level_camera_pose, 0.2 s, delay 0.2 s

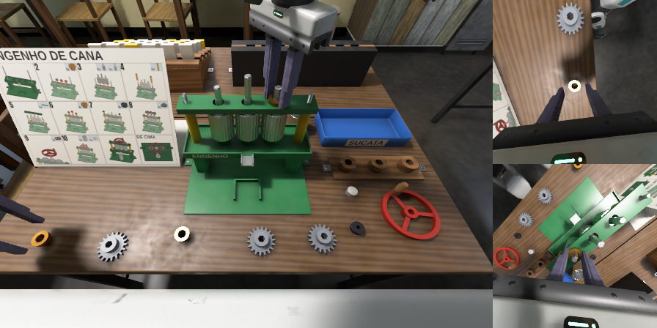R 62 275 360, -1 100 0, -64 -1 77, 32. L -469 455 136, 0 100 0, 0 0 -100, 54. Base. Head 0 55. Camera 509, 0 82 57, 100 0 0
R516569340499600500436499577032 L383614284500600500500500400054 B500500500 E500500

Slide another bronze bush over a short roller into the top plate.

R516569340499600500436500577047
